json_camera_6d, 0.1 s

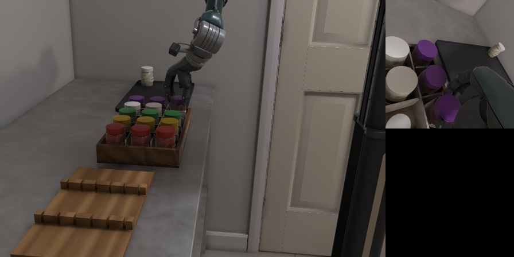R -44 -88 1236, -4 93 36, -65 -30 70, 39, tips 15 19 124, 24 73 125, 6 75 125, -10 42 56, -22 42 51. Base. Camera 446, 3 -93 -36
{"arm": {"position": [-0.044, -0.088, 1.236], "rotation": [-0.762, 0.202, -0.616, -0.647, -0.297, 0.702], "gripper": 0.039, "thumb": [0.015, 0.019, 0.124], "index": [0.024, 0.073, 0.125], "middle": [0.006, 0.075, 0.125], "ring": [-0.010, 0.042, 0.056], "little": [-0.022, 0.042, 0.051]}, "base": [0.000, 0.000, 0.000]}

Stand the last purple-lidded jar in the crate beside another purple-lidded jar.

{"arm": {"position": [-0.045, -0.083, 1.238], "rotation": [-0.762, 0.201, -0.616, -0.647, -0.298, 0.702], "gripper": 0.025, "thumb": [0.016, 0.033, 0.121], "index": [0.023, 0.066, 0.124], "middle": [0.006, 0.067, 0.123], "ring": [-0.010, 0.042, 0.056], "little": [-0.021, 0.042, 0.050]}, "base": [0.000, 0.000, 0.000]}
